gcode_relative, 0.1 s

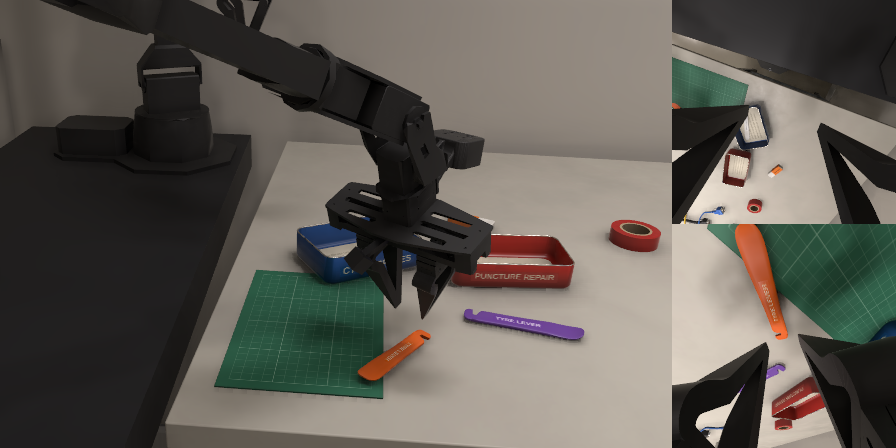R 415 -95 51, 18 24 -95, -80 60 0, 29. L 227 150 240, -4 -4 -100, -3 100 -4, 66. Camera 333 -672 387, 1 91 -41, 100 1 4

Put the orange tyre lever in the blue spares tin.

T1 G91 G1 X0.5 Y-1.9 Z-3.4 A0.2 B-0.2 C0.3 S29.2
